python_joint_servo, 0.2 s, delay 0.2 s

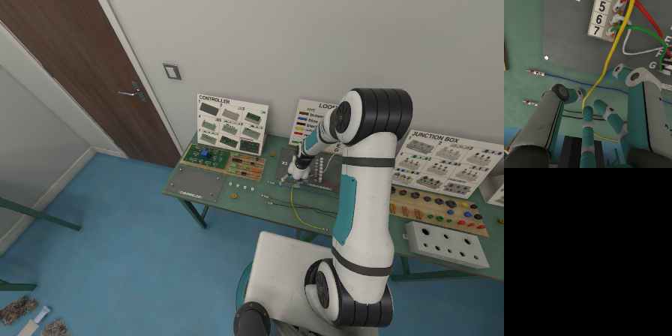R joints -13 42 113 0 25 143, 523 108 928, 0 0 -100, -64 -77 0, 21, tips 0 -19 147, 53 -17 147, 10 15 146, -11 15 147, -73 -24 150. Torso joints 827. Base. Camera 11 206 1760, 53 14 -83, 25 -97 0
arm.servo_j([-0.226, 0.734, 1.969, 0.000, 0.435, 2.495])
arm.gripper.move(0.021)
arm.move_thumb(0.000, -0.019, 0.147)
arm.move_index(0.053, -0.017, 0.147)
arm.move_middle(0.010, 0.015, 0.146)
arm.move_ring(-0.011, 0.015, 0.147)
arm.move_little(-0.073, -0.024, 0.150)
torso.move(0.827)
base.move(0.000, 0.000, 0.000)

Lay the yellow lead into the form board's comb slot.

arm.servo_j([-0.226, 0.785, 1.955, 0.000, 0.397, 2.495])
arm.move_thumb(0.000, -0.018, 0.147)
arm.move_middle(0.010, 0.014, 0.146)
arm.move_little(-0.071, -0.024, 0.150)
